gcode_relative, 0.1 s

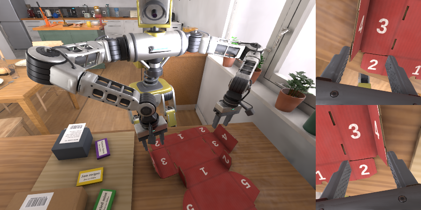R 389 -148 90, 1 11 -99, -5 -99 -11, 59. L 402 188 89, 0 -11 -99, -4 -99 11, 58. Base. Camera 738 -285 564, -74 32 -59, 39 92 1

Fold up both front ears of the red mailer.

T1 G91 G1 X-13.9 Y9.9 Z-6.8 A-0.8 B0.0 C0.0 S76.7
T2 G91 G1 X-14.5 Y-8.3 Z-7.1 A1.0 B-0.1 C0.0 S76.0
